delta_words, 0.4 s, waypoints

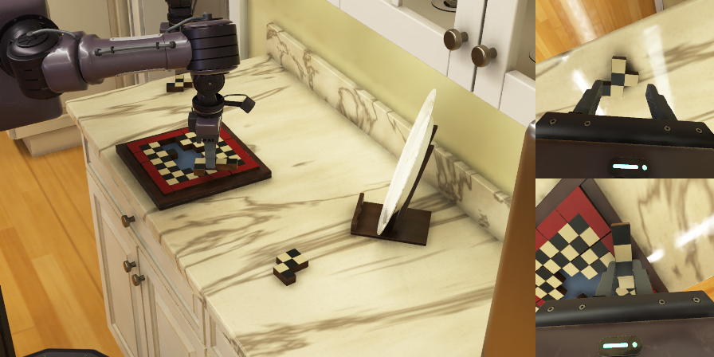R -124 1017 1604, 0 100 0, -3 0 -100, 22. L -230 1035 2112, 0 100 -1, 100 0 6, 63. Base. Camera 1096, 0 55 83, 100 0 0

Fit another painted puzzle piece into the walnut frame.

R left 57 down 2 away 87 ccw 25 close 10 L down 7 away 2 tipaway 0 B500501500
